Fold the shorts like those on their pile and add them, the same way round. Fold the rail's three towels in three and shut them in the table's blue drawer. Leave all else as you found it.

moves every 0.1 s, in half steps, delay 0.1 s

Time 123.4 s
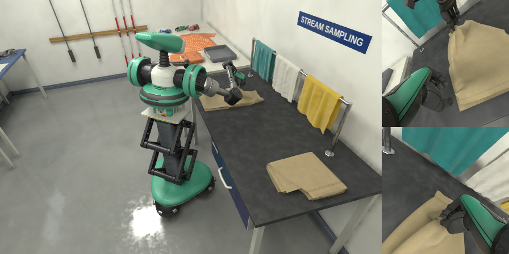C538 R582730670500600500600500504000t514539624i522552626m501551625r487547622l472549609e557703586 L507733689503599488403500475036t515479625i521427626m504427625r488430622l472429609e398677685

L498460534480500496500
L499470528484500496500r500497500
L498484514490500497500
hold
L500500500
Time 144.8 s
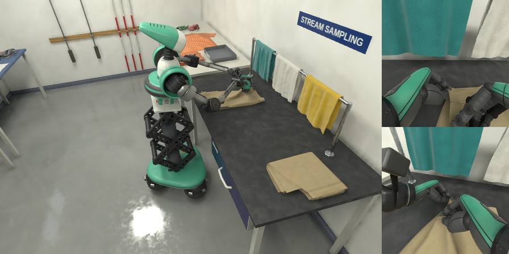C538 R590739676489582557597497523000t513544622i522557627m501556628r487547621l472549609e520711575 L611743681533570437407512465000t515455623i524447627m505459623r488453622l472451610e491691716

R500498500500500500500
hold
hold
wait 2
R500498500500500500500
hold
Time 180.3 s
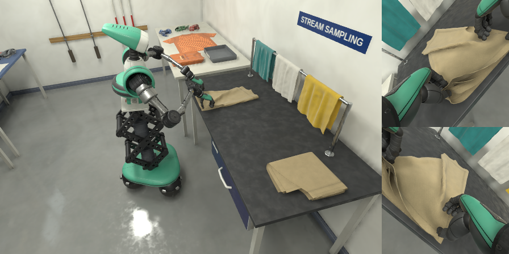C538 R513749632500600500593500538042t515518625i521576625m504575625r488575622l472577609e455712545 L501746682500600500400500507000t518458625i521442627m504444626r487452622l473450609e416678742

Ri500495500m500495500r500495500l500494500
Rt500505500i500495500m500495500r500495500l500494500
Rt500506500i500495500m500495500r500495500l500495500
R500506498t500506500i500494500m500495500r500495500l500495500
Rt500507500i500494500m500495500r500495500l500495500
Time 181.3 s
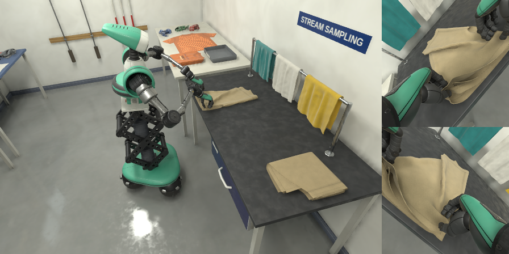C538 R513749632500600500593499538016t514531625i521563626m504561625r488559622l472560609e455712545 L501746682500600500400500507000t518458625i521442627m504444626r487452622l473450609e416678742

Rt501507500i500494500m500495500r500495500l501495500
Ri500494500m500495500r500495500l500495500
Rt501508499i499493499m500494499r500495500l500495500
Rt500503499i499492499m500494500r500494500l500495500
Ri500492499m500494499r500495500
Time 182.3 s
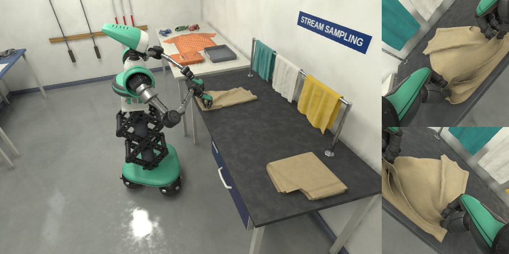C538 R514749632501600500593499538002t514537625i520554626m504554626r488547622l472549609e455712545 L501746682500600500400500507000t518458625i521442627m504444626r487452622l473450609e416678742

hold
R498508498
hold
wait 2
R500500500500500500500 L502492500498500498500
R502490498500500498500 L504484500498500496500
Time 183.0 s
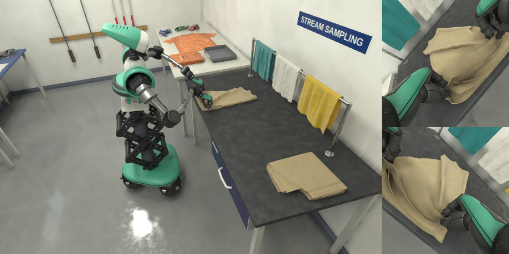C538 R514749632501600501593499538000t514539624i521554626m501553626r488547622l472549609e455712544 L501746682500600500400500507000t518458625i521442627m504444626r487452622l473450609e416678742

R504480498503500494500t506540477 L508478503499500494500
R506472499503500492500 L510474503501500492500
R508466499503500492500 L510470503499500490500
R510462501503500490500 L508468501499500490500e495484505
R510464501503498490500 L510468503499500490500e495486505
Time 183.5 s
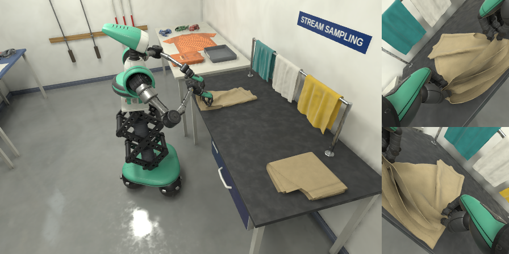C538 R515742632506600503593493537000t514542623i521554626m501553625r488547622l472549609e455711544 L503740683507600499400507507000t518458625i521442627m504444626r487452622l473450609e414676743

R508464501503498492500 L512466503499500490500
R508466499503500492500 L510468503499500492500
R508468499503500492500 L508470501499500492500
R506472499503500492500 L506476503499500492500
R504478498503500494500 L506480503501500494500
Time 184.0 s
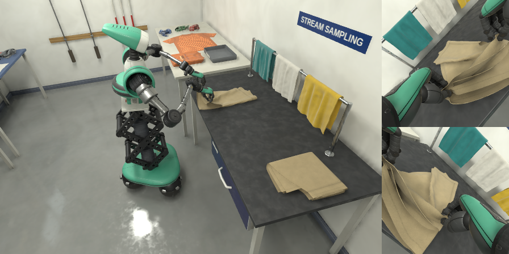C538 R518734632514599506591485538000t514542623i521554626m501553625r488547622l472549609e457709543 L506732683515599498401515507000t518458625i521442627m504444626r487452622l473450609e413674745

R502488500 L504490502500500496500
L502496500
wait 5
R498498500
hold
hold
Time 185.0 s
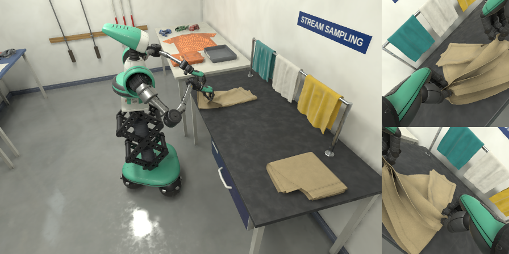C538 R518731632515599507591483537000t514542623i521554626m501553625r488547622l472549609e457709542 L507730684518598498402518507000t518458625i521442627m504444626r487452622l473450609e412673745

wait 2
R498506500500500502500 L496506498500498502500
R496514500498500504500 L494514497499498506500
R494522499497500506500 L492522497501496508500
R494526499497500508500 L492526499501496508500
R492530499497500508500 L490530497501494508500
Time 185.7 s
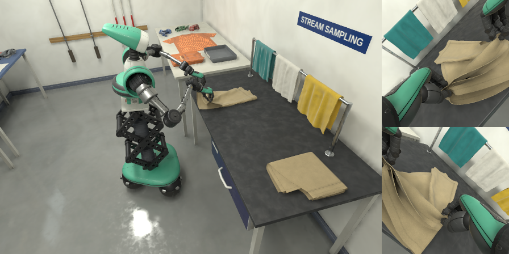C538 R517735632512599505592487537000t514542623i521554626m501553625r488547622l472549609e457710543 L505733683514599499401514505000t518458625i521442627m504444626r487452622l473450609e413674745

R492530499497500508500 L488532497501494510500
R492532499497500508500 L489532495501494510500
R492532501497500510500 L488532497499494510500
R492530501497500510500 L490532497499494510500
R492526501497500508500 L490528499501494508500e511502493
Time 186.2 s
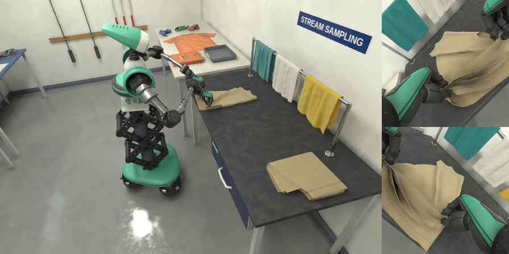C538 R515743632504600502592495538000t514542623i521554626m501553625r488547622l472549609e456711544 L502742682505600499400505500000t518458625i521442627m504444626r487452622l473450609e415677743

R494522499497500506500 L492522497501496506500
R494518499498500504500 L494518497501496506500
L494512497
L498504500
hold
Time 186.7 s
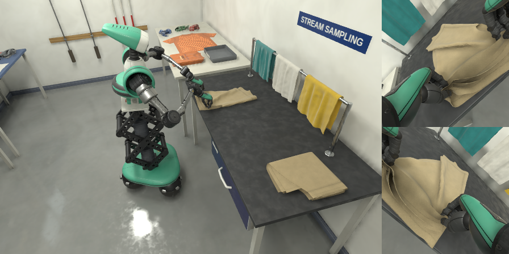C538 R514748632501600500593499538000t514542623i521554626m501553625r488547622l472549609e455712545 L500747682500600500400500496000t518458625i521442627m504444626r487452622l473450609e417678741

hold
hold
R500502500
hold
L500502500
hold
hold
R500502500
hold
L500502500
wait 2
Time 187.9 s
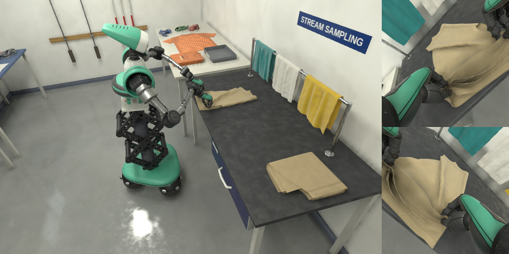C538 R514748632501600500593499538000t514542623i521554626m501553625r488547622l472549609e455712545 L500747682500600500400500496000t518458625i521442627m504444626r487452622l473450609e418678741

hold
R498500498500500502500t506532482i498480490m504491495r499503500l499502501 L498500500t503464480i498523490m501510495r500497500l499497500
R496500498t503510494i499497497m503504499r499511501l497512502 L496500500t499488493i499506496m500497498r500491500l497487502
R494502497t501483501i499517500m501516500r498527501l498524501 L494500499t497517500i499486499m500484500r499475502l498478501
R492502499t500472502i499523500m501520500r499530501l500525500 L492500499t497529500i499479499m500480500r500473501l501475500
R492500497t500468502i499524499m501519500r501519499 L492500499t498532500i500477499m500480500r501482499
R494498497t500483500i500512499m501513500r502508498l501510499 L492500499t499516500i500489500m500490500r501491498l502491499
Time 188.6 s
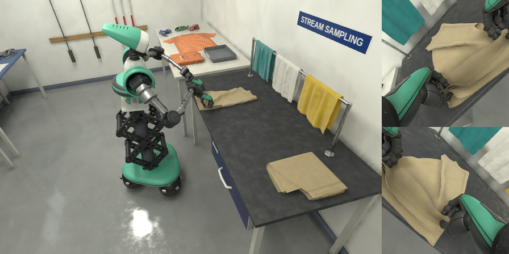C538 R513748631500600500593500538023t515530624i521568626m503567625r486572623l470571611e454712544 L499747682500600500400500496025t516471625i521431626m504430625r487429623l471428611e417679742

R494498497t500495500i500503500l502506499 L492500499t500504500l501496499
R494498497t500501500 L494500499i500501500
R494500497 L494500499i500501500
R494500499 L494500499t500499500m500501500
R492500499 L492502499
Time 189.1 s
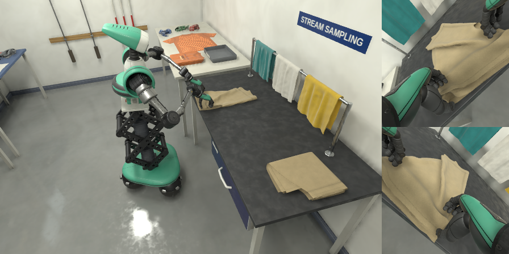C538 R511748630500600500593500538051t515514624i521580626m504580625r488580621l473582610e454712543 L498748681500600500400500496051t515486625i521420625m504420625r488420621l473419609e416679742

R492500497 L492502497
R492502497 L492502497
R492502499m500499500 L492502499
R492504499 L492504499
R494504497 L492502499
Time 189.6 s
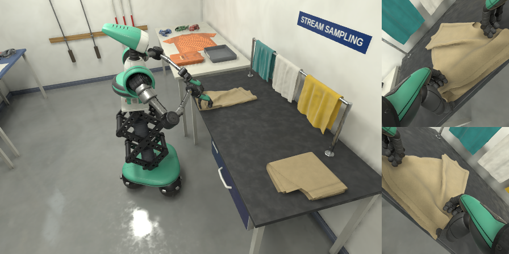C538 R509748630500600500593500538050t515514624i521580626m504580625r488580621l473582610e453713542 L496748681500600500400500496051t515486625i521420625m504421625r488420621l473418609e415679743

R494504497 L494502499
R492502497 L494502499
Ri500499499 L494502499
R496502498t500499500 Li500501500
hold
